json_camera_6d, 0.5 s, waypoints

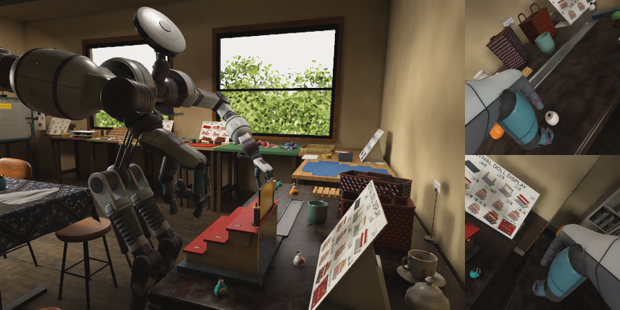R -99 110 635, -1 99 16, 94 6 -34, 19, tips 21 31 153, 22 86 155, 9 54 92. L 181 183 1696, 4 99 10, -72 -5 70, 27, tips 21 -25 153, 22 -91 154, 9 -55 93. Base. Camera 496, 1 -99 -15
{"right": {"position": [-0.099, 0.110, 0.635], "rotation": [0.345, -0.142, 0.928, 0.939, 0.064, -0.339], "gripper": 0.019, "thumb": [0.021, 0.031, 0.153], "index": [0.022, 0.086, 0.155], "middle": [0.009, 0.054, 0.092]}, "left": {"position": [0.181, 0.183, 1.696], "rotation": [-0.696, 0.098, -0.712, -0.718, -0.046, 0.695], "gripper": 0.027, "thumb": [0.021, -0.025, 0.153], "index": [0.022, -0.091, 0.154], "middle": [0.009, -0.055, 0.093]}, "base": [0.000, 0.000, 0.000]}

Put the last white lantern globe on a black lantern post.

{"right": {"position": [-0.099, 0.109, 0.635], "rotation": [0.344, -0.141, 0.928, 0.939, 0.056, -0.340], "gripper": 0.018, "thumb": [0.021, 0.031, 0.153], "index": [0.022, 0.085, 0.155], "middle": [0.009, 0.054, 0.092]}, "left": {"position": [0.184, 0.208, 1.687], "rotation": [-0.695, 0.099, -0.712, -0.718, -0.047, 0.695], "gripper": 0.020, "thumb": [0.022, -0.031, 0.152], "index": [0.023, -0.086, 0.153], "middle": [0.009, -0.055, 0.090]}, "base": [0.000, 0.000, 0.000]}
